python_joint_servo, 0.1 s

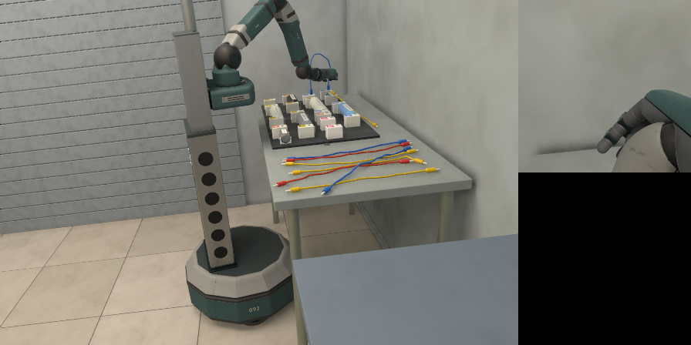R joints -25 48 115 -52 65, 620 306 959, 36 77 -52, 93 -36 11, 16, tips 15 25 124, 15 69 125, 7 44 74. Torso joints 686. Base. Camera -169 -1700 1371, 16 91 -39, 97 -22 -10
arm.servo_j([-0.442, 0.834, 2.003, -0.911, 1.126])
arm.gripper.move(0.016)
arm.move_thumb(0.015, 0.025, 0.124)
arm.move_index(0.015, 0.069, 0.125)
arm.move_middle(0.007, 0.044, 0.074)
torso.move(0.686)
base.move(0.000, 0.000, 0.000)

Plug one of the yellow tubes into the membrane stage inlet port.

arm.servo_j([-0.466, 0.957, 1.925, -0.963, 1.160])
arm.move_index(0.015, 0.068, 0.125)
